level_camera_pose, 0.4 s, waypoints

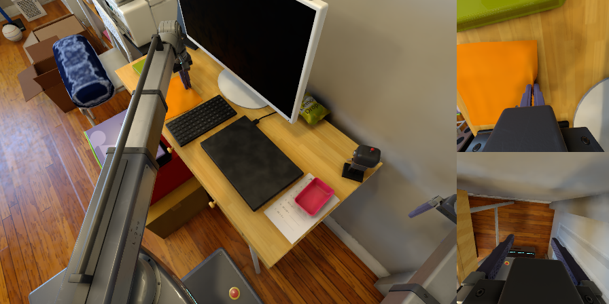R 492 694 158, 0 100 0, 61 0 -79, 80. L -219 695 743, 1 100 1, 84 -2 54, 4. Camera 717, -6 86 51, 100 7 0
R623674289500600500561500421080 L445674436501600501584498554004

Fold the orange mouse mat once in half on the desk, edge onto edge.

L443671434525596516580471552000
